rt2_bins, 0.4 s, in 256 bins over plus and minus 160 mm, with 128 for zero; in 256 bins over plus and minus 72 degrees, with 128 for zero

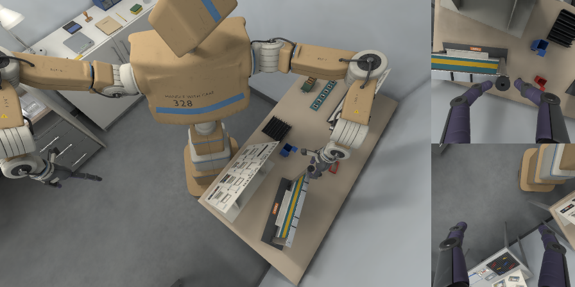R 317 -488 447, 0 0 -100, 0 100 0, 126, tips 0 -74 146, 0 74 147. L 383 413 322, 0 0 -100, -90 44 0, 38, tips 0 28 146, 0 -27 146. Base. Camera 575 18 1149, -41 2 -91, 16 99 -5

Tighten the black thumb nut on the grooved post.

0 128 128 128 128 128 128 0 128 128 128 128 128 128 128 128 126 128 128 212 178 128 128 128 128 128 128 128 128 128
